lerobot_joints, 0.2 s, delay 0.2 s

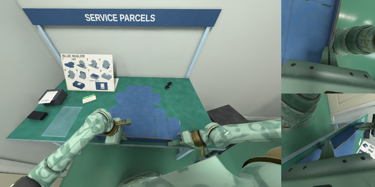R joints 37 86 -90 136 60 -14 72, 237 -209 58, 22 67 -71, 22 67 71, 0. L joints 33 19 -53 116 89 -119 -1, 331 13 63, -8 -35 -94, -95 31 -4, 2. Torso joints 349. Base. Head -15 46. Camera 139 -21 586, 67 -18 -72, -26 -96 0
{"right_j1.pos": 36.9, "right_j2.pos": 85.8, "right_j3.pos": -89.7, "right_j4.pos": 135.9, "right_j5.pos": 59.7, "right_j6.pos": -14.4, "right_j7.pos": 72.1, "right_grip.pos": 0, "left_j1.pos": 33.1, "left_j2.pos": 19.5, "left_j3.pos": -53.5, "left_j4.pos": 115.8, "left_j5.pos": 88.7, "left_j6.pos": -118.7, "left_j7.pos": -1.0, "left_grip.pos": 2, "t1.pos": 348.7, "forward.pos": 0.0, "left.pos": 0.0, "turn_left.pos": 0.0, "pan.pos": -15.4, "tilt.pos": 46.2}

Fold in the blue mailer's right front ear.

{"right_j1.pos": 44.3, "right_j2.pos": 77.1, "right_j3.pos": -87.2, "right_j4.pos": 128.3, "right_j5.pos": 75.4, "right_j6.pos": -22.1, "right_j7.pos": 67.4, "right_grip.pos": 0, "left_j1.pos": 32.8, "left_j2.pos": 19.4, "left_j3.pos": -53.4, "left_j4.pos": 115.4, "left_j5.pos": 88.4, "left_j6.pos": -118.4, "left_j7.pos": -1.0, "left_grip.pos": 0, "t1.pos": 348.6, "forward.pos": -0.1, "left.pos": 0.1, "turn_left.pos": 0.0, "pan.pos": -15.4, "tilt.pos": 46.2}
